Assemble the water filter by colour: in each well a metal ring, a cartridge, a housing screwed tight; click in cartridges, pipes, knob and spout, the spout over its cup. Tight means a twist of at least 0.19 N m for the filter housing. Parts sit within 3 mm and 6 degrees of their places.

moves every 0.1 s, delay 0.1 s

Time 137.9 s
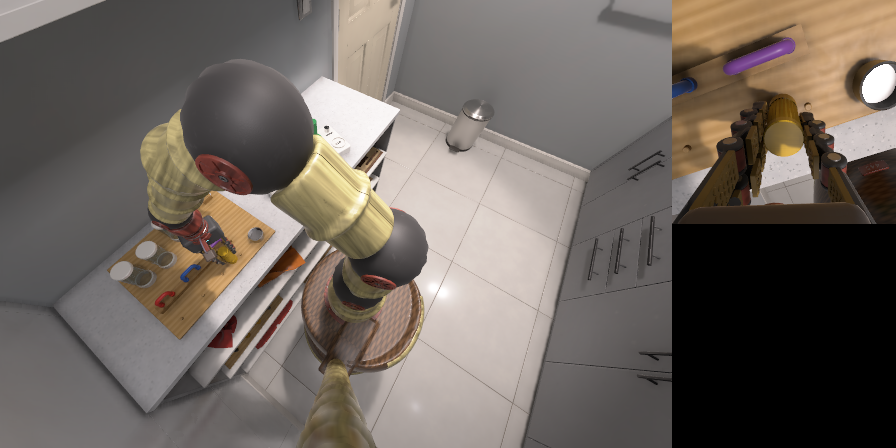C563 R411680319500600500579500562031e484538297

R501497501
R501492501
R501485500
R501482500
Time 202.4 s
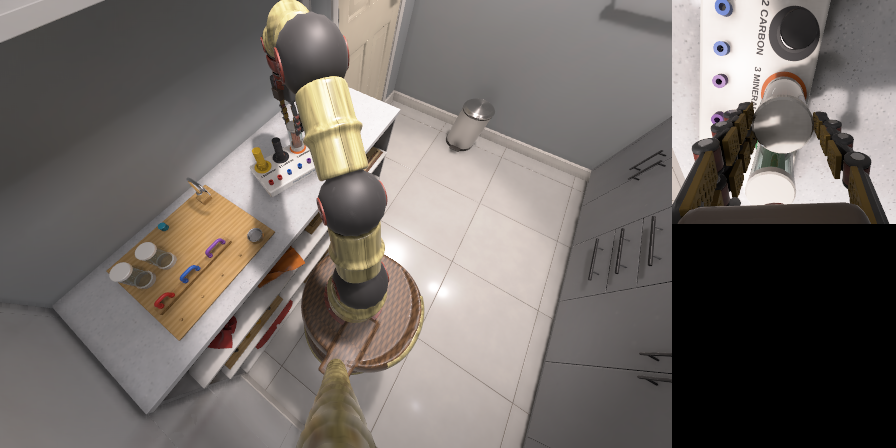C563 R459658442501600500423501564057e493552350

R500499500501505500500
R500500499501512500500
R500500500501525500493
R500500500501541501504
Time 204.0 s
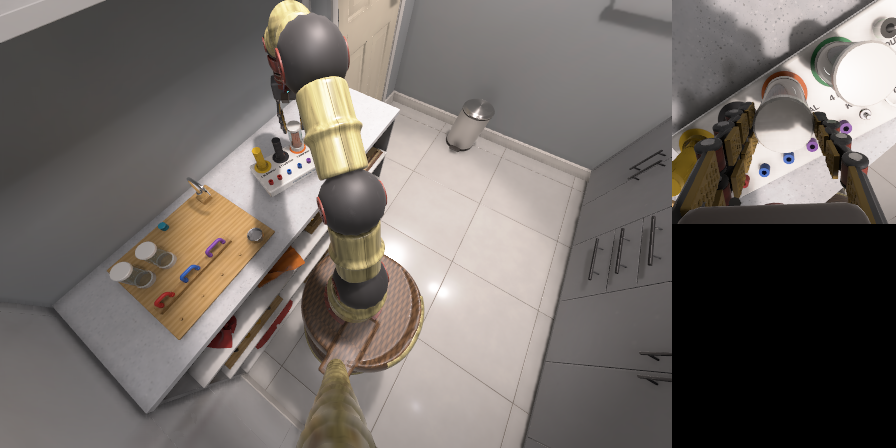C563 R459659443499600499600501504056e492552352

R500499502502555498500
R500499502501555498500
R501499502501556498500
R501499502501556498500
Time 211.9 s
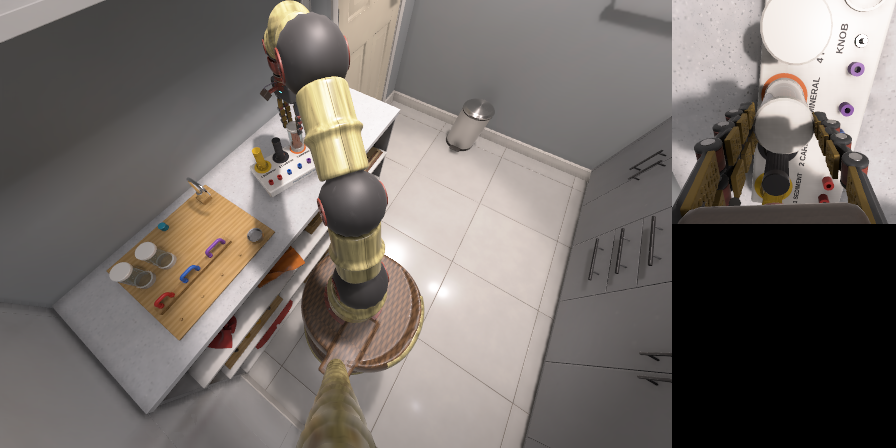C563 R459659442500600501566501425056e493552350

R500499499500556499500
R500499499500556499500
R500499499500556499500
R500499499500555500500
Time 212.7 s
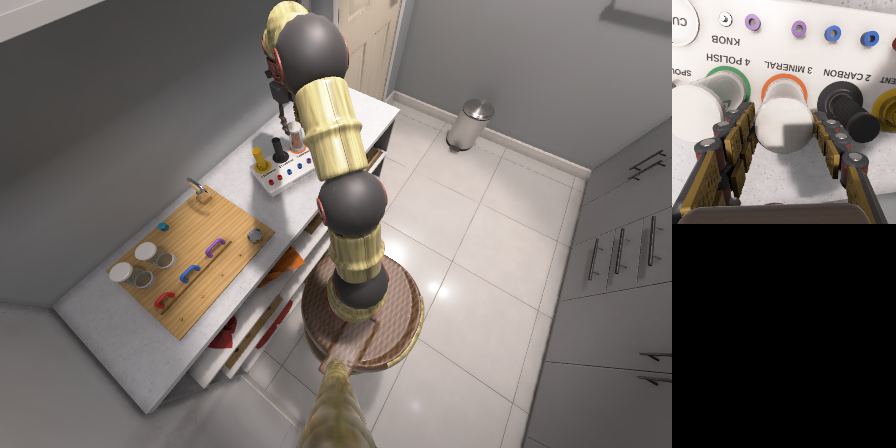C563 R459660442501600500427501431056e492552350

R500498499501511500500
R500498498500504500500
hold
hold
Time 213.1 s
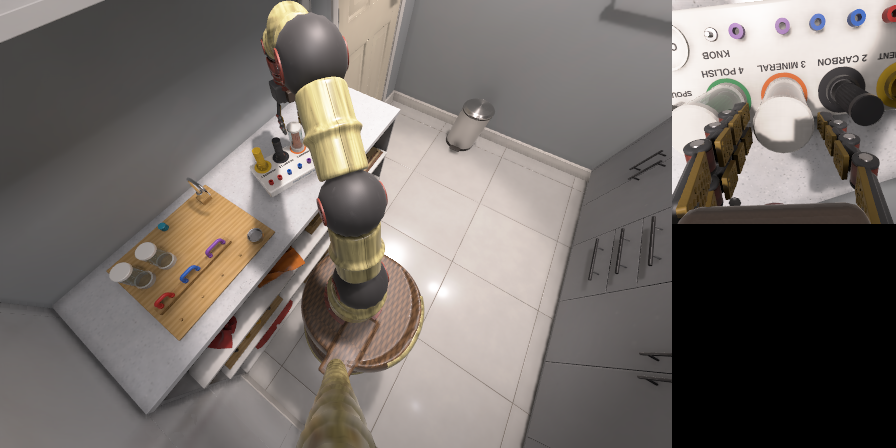C563 R459660442501600500418501443067e493552350

hold
R501498498
hold
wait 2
R500498498500492500500
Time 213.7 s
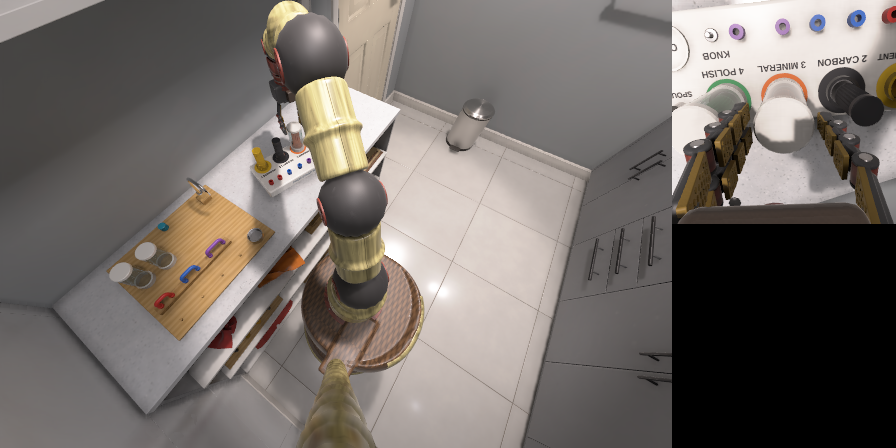C563 R459660442501600500418501443067e493552350

R500498498500482500500
R500498499500467500500
R500498499500455500500
R500499499500448500500
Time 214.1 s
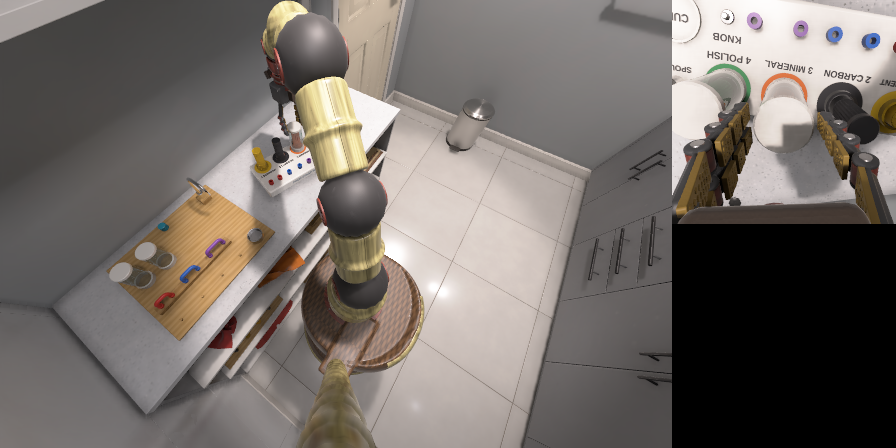C563 R459659442501600500442501419067e493552350

R501498498500446500500
R501498498500446500500
R501498498499446500500
R500499498499447500500
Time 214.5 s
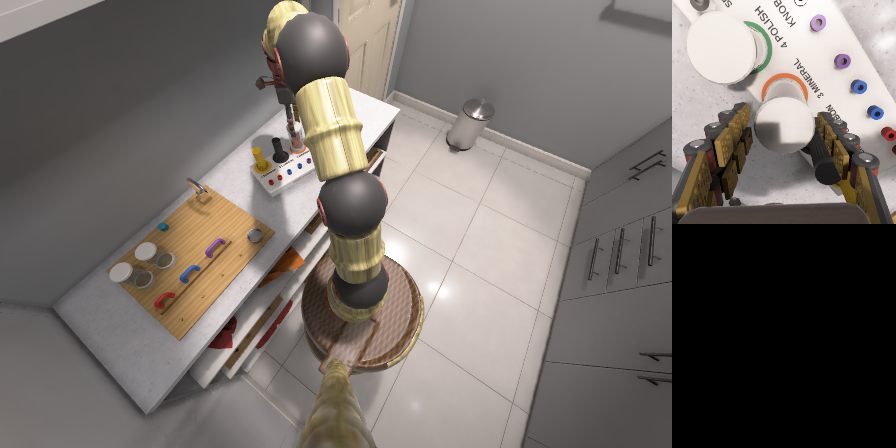C563 R459660442500600501515501401067e493551349

R500498499500447500500
R500498499500446500500
R501498498500446500500
R501498498500446500500
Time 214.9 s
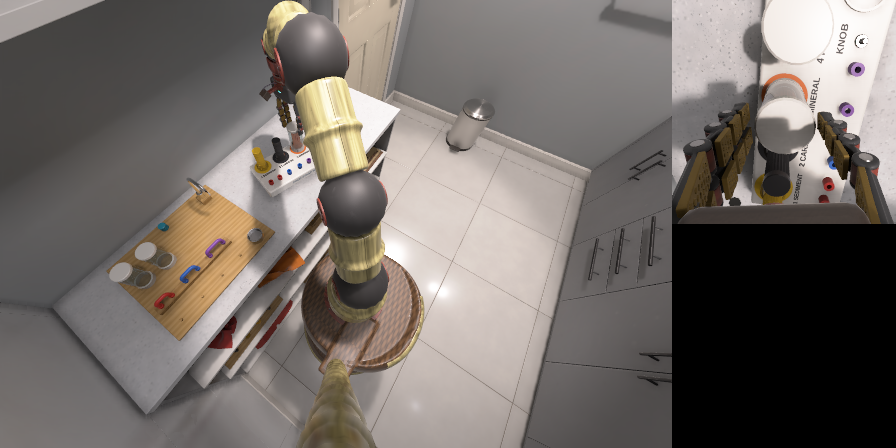C563 R459660442500600500580500439067e493552350

R501498499500447500500
R500498499500447499500
R500498499500447499500
R500498498500446500500
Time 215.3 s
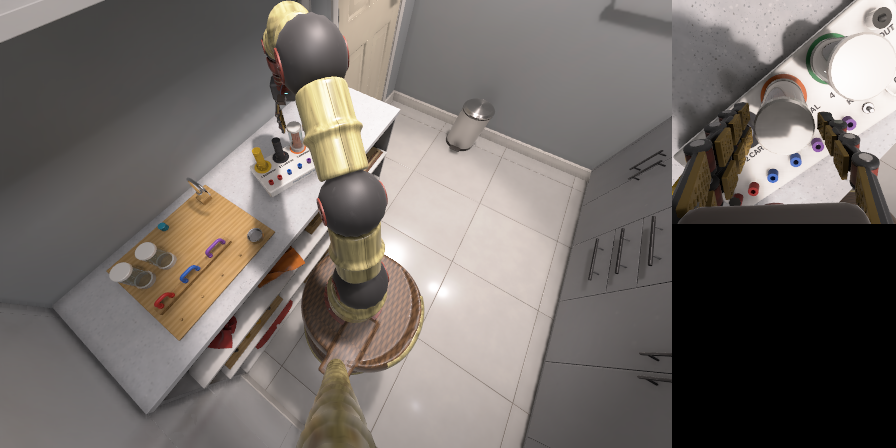C563 R459660442501600501599499512067e493552350

R500498498499446500500
R501498498499446500500
R500498499500446500500
R500498499500447500500
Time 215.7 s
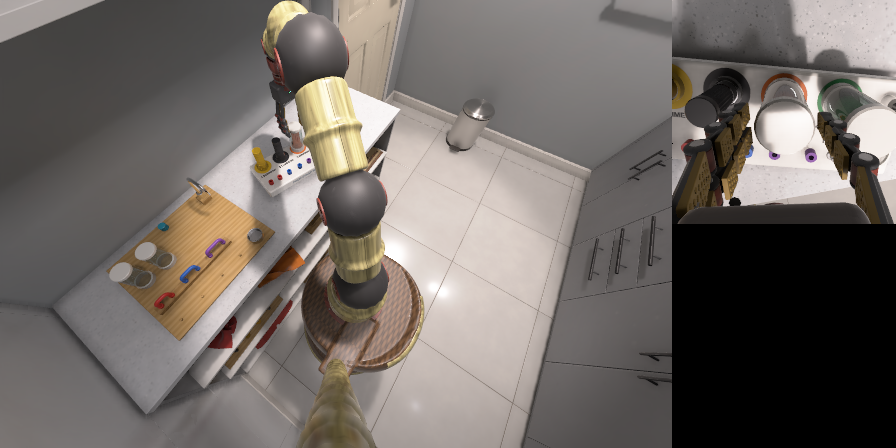C563 R459660442501600500563500578067e493552350

R500498498500447500500
R501498498500446500500
R501498499500446500500
R500498499500447500500
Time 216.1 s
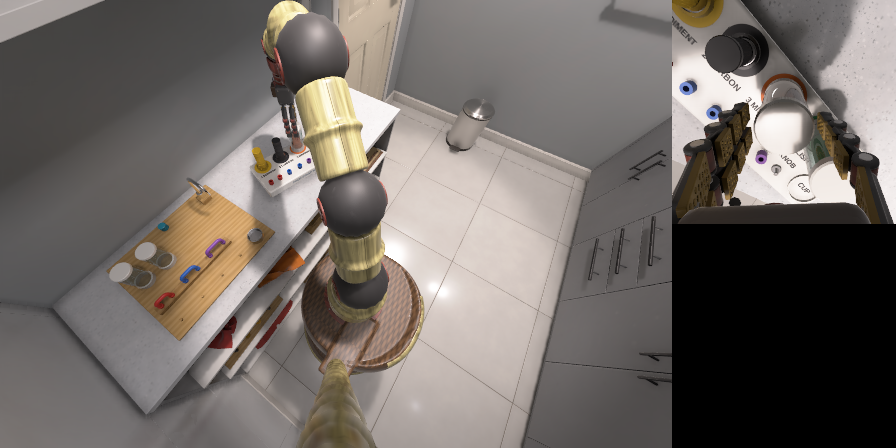C563 R459660442500600500490500600067e493552350

R500499499500447500500
R500499498500446500500
R501498498500446500500
R500497498500447500500
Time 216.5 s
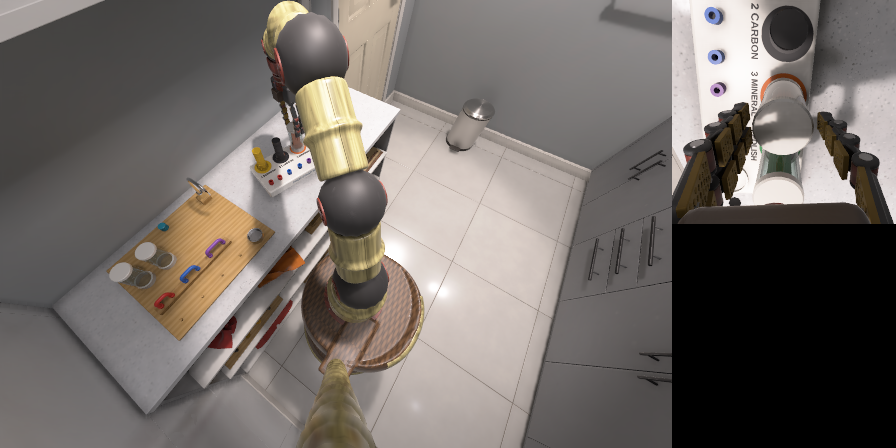C563 R459660442500600500424500565067e493552350

R500498499500450500485
R500498499500464500500
R501498498500480500500
R501498498
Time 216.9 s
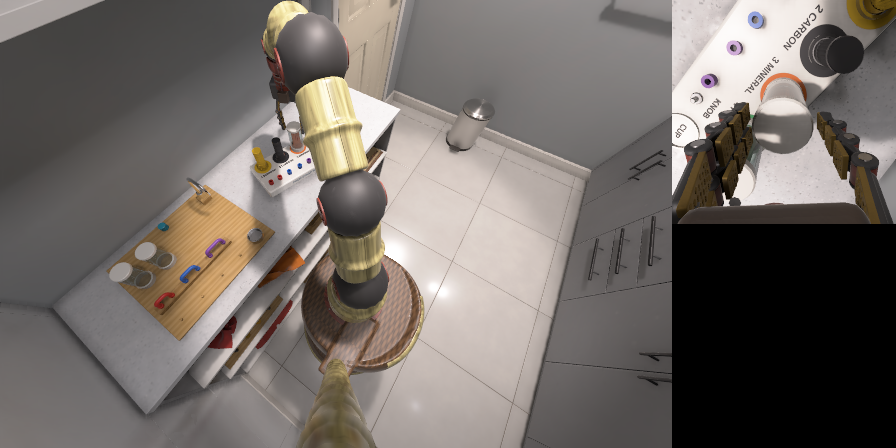C563 R459660442500600500400500510064e493552350

R500498498500498500500
hold
R500499499500501500500
R500500499500508500494
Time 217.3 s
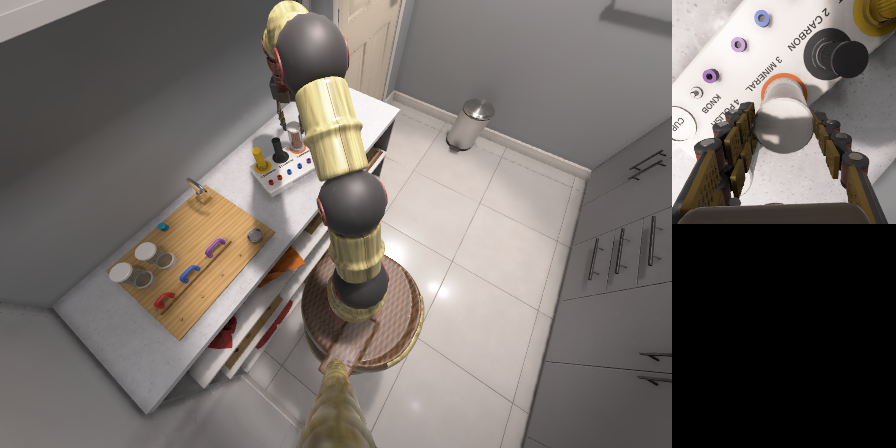C563 R459660442500600500400500506056e492552350

R500501499500517500500
R500501499500533500500
R500501498501547500500
R500501498501554500500
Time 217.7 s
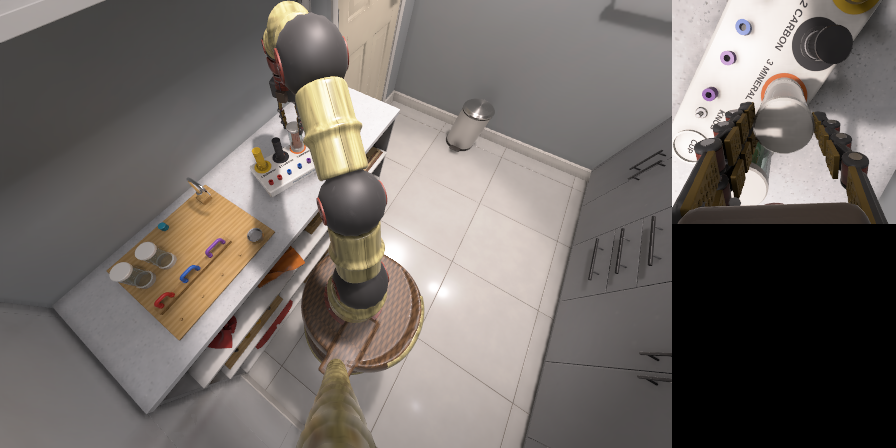C563 R459660442500600500408500538056e492552350

R500501499501556500500
R500501499500556500500
R500500499501556500500
R500500499501556500500
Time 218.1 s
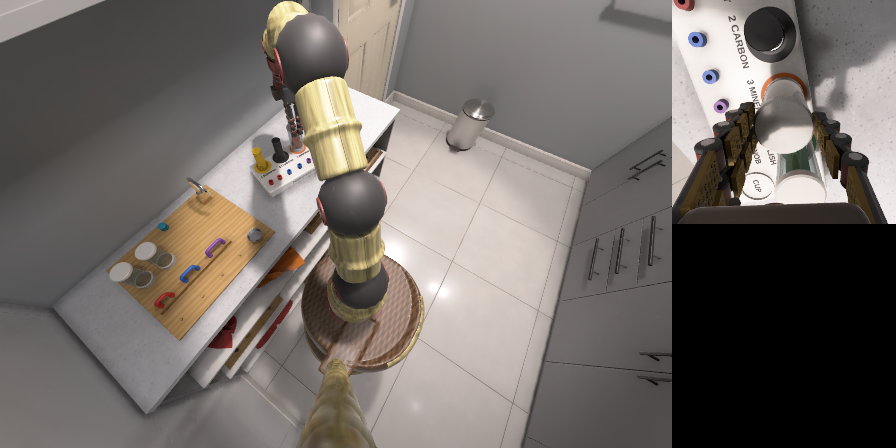C563 R459660442501600500462500592055e492552351

R499500499501556500500
R499500499501555500500
R499500499501555500500
R500500499502556500500
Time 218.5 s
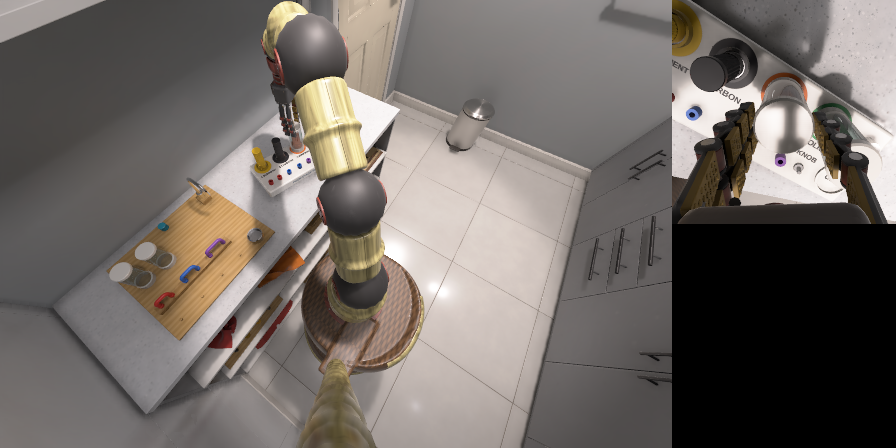C563 R458660442501600499538500592055e492552351

R500500499502556500500
R500500499502556500500
R500500499502556499500
R500500499501556499500
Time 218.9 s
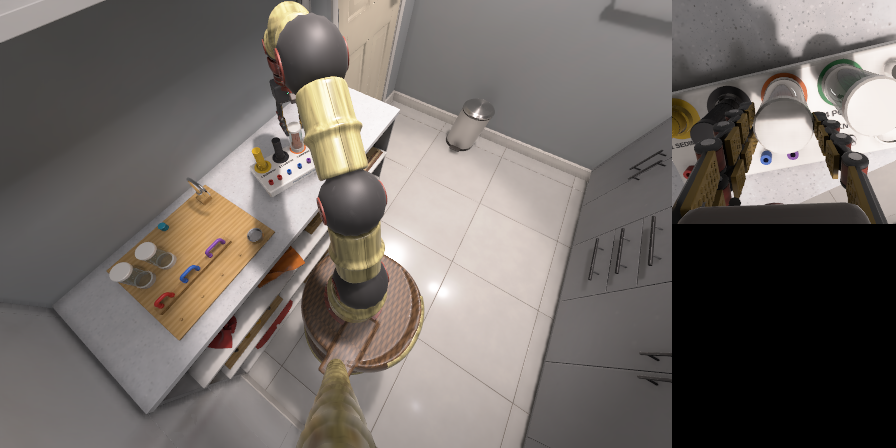C563 R459660442500600500593500537055e492552351

R500500499501556499500
R500499499501556499500
R500499499501555499500
R500499499501555499500
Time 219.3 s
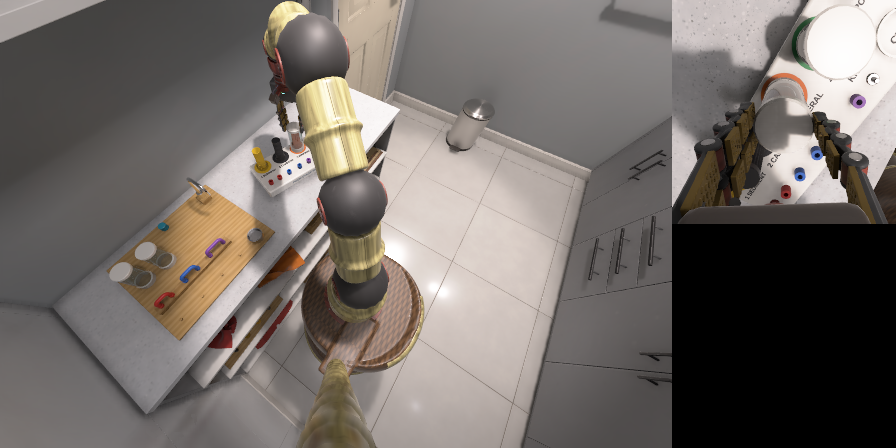C563 R459660442500600500592500460055e493552350

R500499499501556499500
R500499499500556499500
R500499499500556500500
R500499499500556500500
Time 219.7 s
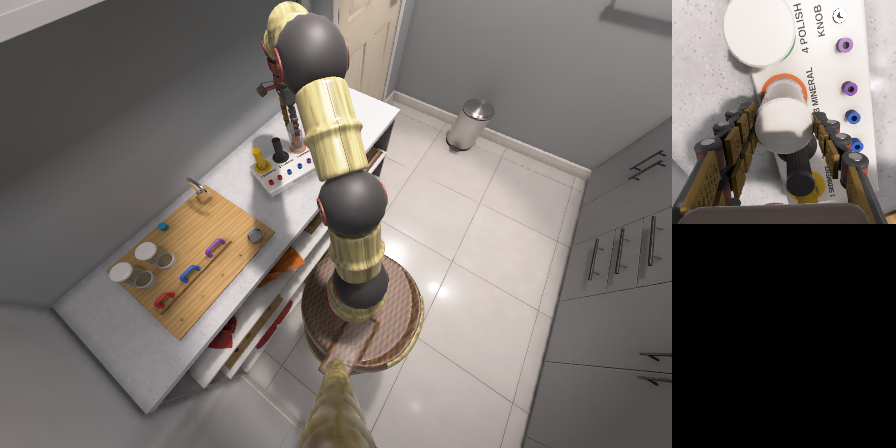C563 R459660442500600501537500407055e493552350

R500499499500554500500
R500499499500541500500
R501499499500526500500
R500498499501514500500
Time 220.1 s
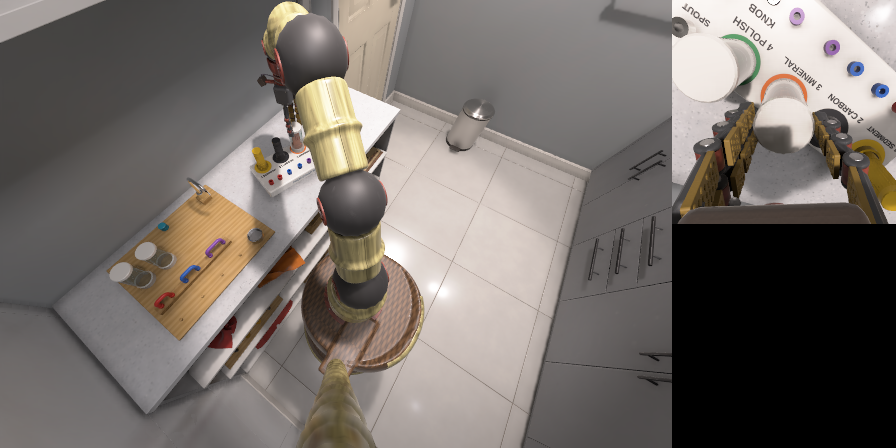C563 R459660442500600500476500403056e492552350

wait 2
R500499499500503500500
R500499499500501500511
hold
R499499499500500500500
